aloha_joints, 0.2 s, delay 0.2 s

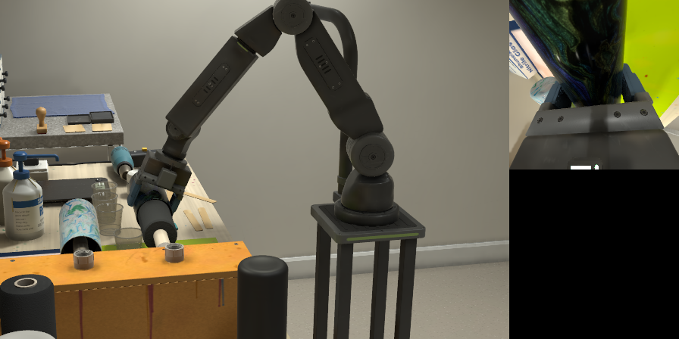R joints 12 26 115 17 16 -116, 434 -127 918, 41 -1 -91, -91 3 -41, 74. Camera 620 1566 1502, -23 -93 -28, -97 23 1
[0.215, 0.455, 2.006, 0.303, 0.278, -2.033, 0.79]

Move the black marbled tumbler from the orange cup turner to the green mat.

[0.306, 0.479, 1.953, 0.359, 0.322, -2.171, 0.69]
